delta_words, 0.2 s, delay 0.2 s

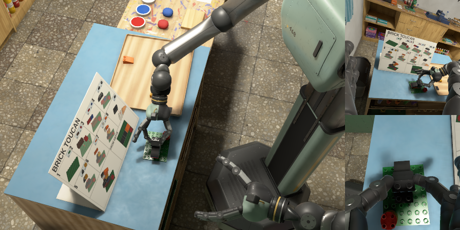R -41 1300 707, -9 75 -66, -99 1 14, 25, tips 0 -21 144, 23 78 145, 0 22 146, -23 79 145. L 117 900 354, -88 24 41, 35 -26 90, 126, tips 0 76 145, 23 -74 147, 0 -74 147, -23 -74 147. Base. Camera 2166, 2 85 53, 100 -2 0

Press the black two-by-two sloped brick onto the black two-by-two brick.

R right 3 down 7 away 2 tipaway 0 close 15t500520492i500500499m500469486r500500500 L right 0 B500500500
